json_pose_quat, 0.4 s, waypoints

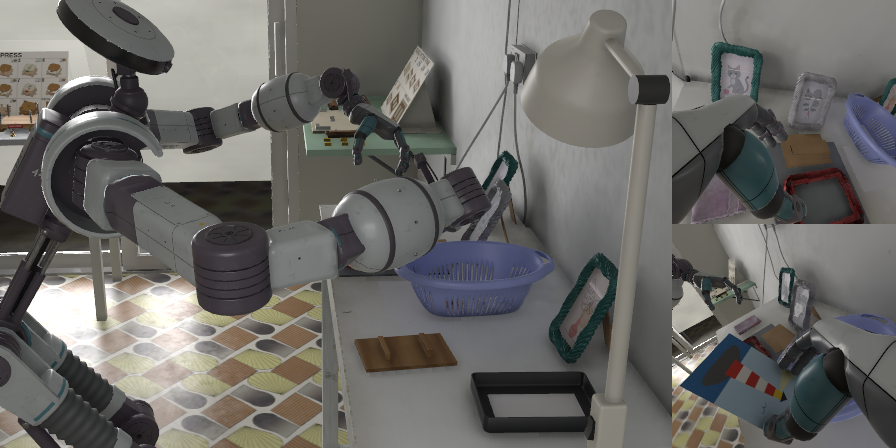R 647 -329 179, -46 59 -66, 83 55 -9, 73, tips 21 10 154, 34 102 155, 9 105 154. L 744 155 185, -29 -68 -68, -96 19 22, 87, tips 21 -5 153, 33 -112 155, 9 -112 154. Base. Camera 27 -1961 827, 26 90 -34, 96 -27 0
{"right": {"position": [0.647, -0.329, 0.179], "rotation": [0.379, -0.448, -0.794, -0.157], "gripper": 0.073, "thumb": [0.021, 0.010, 0.154], "index": [0.034, 0.102, 0.155], "middle": [0.009, 0.105, 0.154]}, "left": {"position": [0.744, 0.155, 0.185], "rotation": [0.363, 0.615, -0.680, 0.169], "gripper": 0.087, "thumb": [0.021, -0.005, 0.153], "index": [0.033, -0.112, 0.155], "middle": [0.009, -0.112, 0.154]}, "base": [0.000, 0.000, 0.000]}

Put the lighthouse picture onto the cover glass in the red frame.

{"right": {"position": [0.657, -0.239, 0.176], "rotation": [0.487, -0.556, -0.640, -0.210], "gripper": 0.058, "thumb": [0.022, 0.019, 0.154], "index": [0.034, 0.099, 0.154], "middle": [0.009, 0.101, 0.154]}, "left": {"position": [0.736, 0.139, 0.186], "rotation": [0.469, 0.640, -0.585, 0.165], "thumb": [0.021, -0.004, 0.153], "index": [0.033, -0.111, 0.155]}}
